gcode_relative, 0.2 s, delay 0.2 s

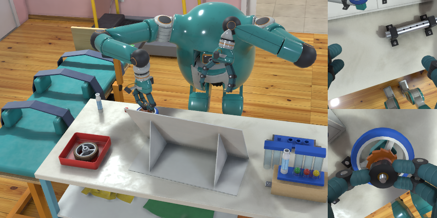R 503 -230 102, -1 -1 -100, -68 -73 1, 24, tips 0 -22 129, 12 19 130, -12 19 130. L 455 55 203, 44 -21 -87, -42 -91 1, 108, tips 0 63 145, 12 -62 147, -12 -62 146. Base. Camera 1863 209 1128, -78 -21 -59, -20 98 -8

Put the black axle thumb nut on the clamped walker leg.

T1 G91 G1 X-0.7 Y-0.1 Z0.0 A0.0 B0.2 C-24.9 S9.3
T2 G91 G1 X0.0 Y0.0 Z0.0 A0.0 B0.0 C0.0 S108.3
